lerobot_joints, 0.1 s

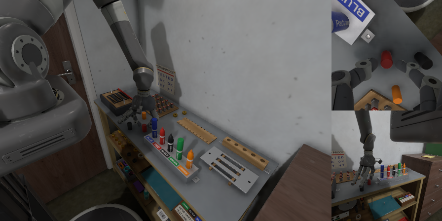R joints -43 56 -27 120 -99 -29 14, 455 139 51, -3 3 -100, -61 79 5, 32, tips 0 -29 176, 30 122 160, 0 26 178, -30 122 159. Torso joints 913. Base. Camera 80 -430 584, 57 61 -55, 74 -67 2
{"j1.pos": -42.7, "j2.pos": 55.9, "j3.pos": -26.6, "j4.pos": 120.3, "j5.pos": -98.7, "j6.pos": -29.4, "j7.pos": 14.2, "grip.pos": 21, "thumb_x.pos": 0.0, "thumb_y.pos": -28.9, "thumb_z.pos": 176.1, "index_x.pos": 30.3, "index_y.pos": 121.8, "index_z.pos": 159.6, "middle_x.pos": 0.0, "middle_y.pos": 26.4, "middle_z.pos": 178.3, "ring_x.pos": -30.3, "ring_y.pos": 122.1, "ring_z.pos": 159.3, "t1.pos": 912.9, "forward.pos": 0.0, "left.pos": 0.0, "turn_left.pos": 0.0}

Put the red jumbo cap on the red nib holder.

{"j1.pos": -41.7, "j2.pos": 57.0, "j3.pos": -25.4, "j4.pos": 119.8, "j5.pos": -97.2, "j6.pos": -28.4, "j7.pos": 12.1, "grip.pos": 21, "thumb_x.pos": 0.0, "thumb_y.pos": -29.0, "thumb_z.pos": 176.0, "index_x.pos": 30.3, "index_y.pos": 125.2, "index_z.pos": 156.3, "middle_x.pos": 0.0, "middle_y.pos": 25.6, "middle_z.pos": 178.3, "ring_x.pos": -30.3, "ring_y.pos": 125.6, "ring_z.pos": 155.8, "t1.pos": 912.9, "forward.pos": 0.0, "left.pos": 0.0, "turn_left.pos": 0.0}
